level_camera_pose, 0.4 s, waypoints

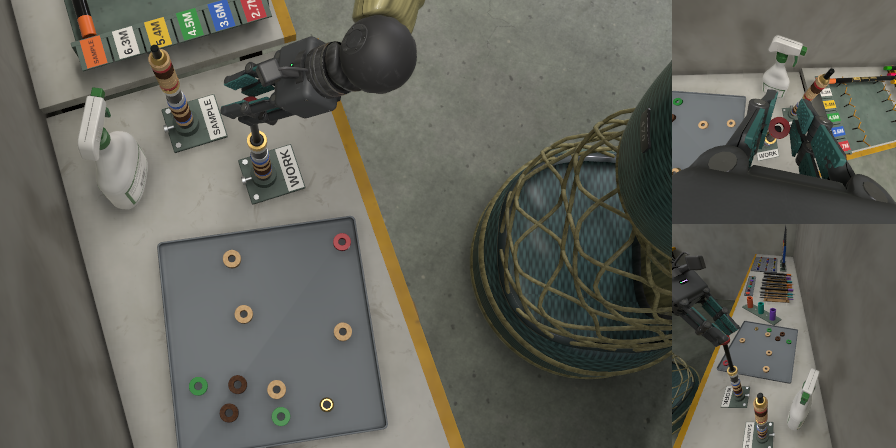R -94 1024 422, -71 71 5, 8 0 100, 28. Camera 1371, 2 97 24, 100 -2 0
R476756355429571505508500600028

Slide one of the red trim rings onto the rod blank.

R476770355429571505508500600000
